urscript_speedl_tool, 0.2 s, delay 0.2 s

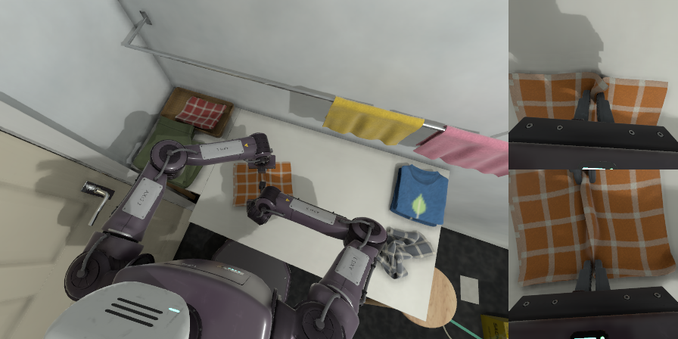R -50 972 182, 1 94 35, 100 0 -3, 6. L -47 974 336, 0 100 7, 100 0 -3, 11. Base. Camera 988, -8 94 32, 100 9 0

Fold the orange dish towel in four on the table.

speedl(in_tool([0.002, -0.001, 0.004, 0.00, 0.00, 0.00]), a=5) # right
rq_move(236) # right
speedl(in_tool([0.000, 0.000, 0.000, 0.00, 0.00, 0.00]), a=5) # left
rq_move(237) # left
set_base([0.000, 0.000, 0.00])
